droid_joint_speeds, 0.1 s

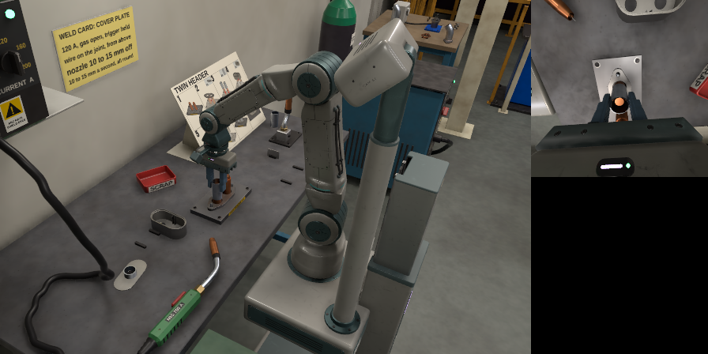R joints -10 3 -14 127 1 50 85, 409 -17 85, 0 0 -100, 100 2 0, 31. Torso joints 439. Base. Camera -210 876 892, 37 -73 -58, -87 -48 5

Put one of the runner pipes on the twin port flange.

[0.01, 0.10, 0.00, 0.07, 0.04, -0.16, -0.04, 0.82, 0.000, 0.000, 0.000, 0.00]
